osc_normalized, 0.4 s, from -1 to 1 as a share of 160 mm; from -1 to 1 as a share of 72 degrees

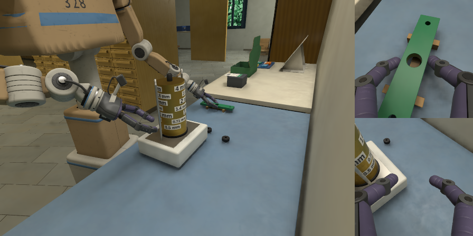R 376 -188 209, 69 44 -58, 53 -85 0, 46, tips 0 -32 146, 0 31 147. L 470 418 28, 79 8 -60, 9 -100 0, 38, tips 0 28 146, 0 -27 147. Base. Camera 617 -617 461, -31 84 -44, 95 32 -6

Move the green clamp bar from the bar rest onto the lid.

[0.000, 0.000, 0.000, 0.000, 0.000, 0.000, 0.27, 0.000, 0.000, 0.000, 0.000, 0.000, 0.000, 0.000, 0.000, 0.000, 0.000, 0.000, 0.000, 0.71, 0.000, -0.181, -0.081, 0.000, 0.226, -0.127, 0.000, 0.000, 0.000]
